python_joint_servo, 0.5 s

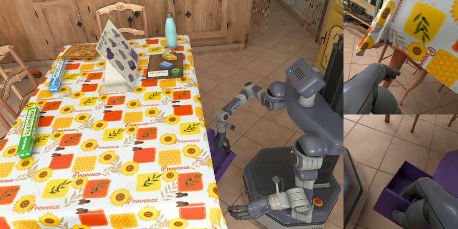R joints 73 70 -106 107 80 -68 6, 335 -213 291, -50 -2 -87, 71 56 -42, 4, tips 17 35 123, 23 55 126, 4 53 125, -12 53 121, -27 53 109. L joints 90 18 -34 132 63 -90 46, 393 321 530, 57 -65 -50, -75 -66 0, 96, tips 15 12 123, 21 -106 124, 4 -106 125, -12 -107 122, -28 -105 102. Torso joints 30. Base. Camera 616 1017 1593, 3 -78 -62, -100 3 -8
right.servo_j([1.278, 1.215, -1.856, 1.871, 1.399, -1.195, 0.097])
right.gripper.move(0.004)
right.move_thumb(0.017, 0.035, 0.123)
right.move_index(0.023, 0.055, 0.126)
right.move_middle(0.004, 0.053, 0.125)
right.move_ring(-0.012, 0.053, 0.121)
right.move_little(-0.027, 0.053, 0.109)
left.servo_j([1.572, 0.323, -0.585, 2.309, 1.097, -1.577, 0.800])
left.gripper.move(0.096)
left.move_thumb(0.015, 0.012, 0.123)
left.move_index(0.021, -0.106, 0.124)
left.move_middle(0.004, -0.106, 0.125)
left.move_ring(-0.012, -0.107, 0.122)
left.move_little(-0.028, -0.105, 0.102)
torso.move(0.030)
base.move(0.000, 0.000, 0.000)

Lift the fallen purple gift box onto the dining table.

right.servo_j([1.219, 1.244, -1.826, 1.786, 1.561, -1.258, -0.462])
right.gripper.move(0.000)
right.move_thumb(0.016, 0.060, 0.113)
right.move_index(0.020, 0.037, 0.118)
right.move_middle(0.004, 0.046, 0.122)
right.move_ring(-0.012, 0.051, 0.120)
right.move_little(-0.027, 0.052, 0.109)
left.servo_j([1.571, 0.327, -0.584, 2.310, 1.099, -1.578, 0.805])
left.move_ring(-0.012, -0.106, 0.122)
left.move_little(-0.028, -0.104, 0.102)
torso.move(0.029)
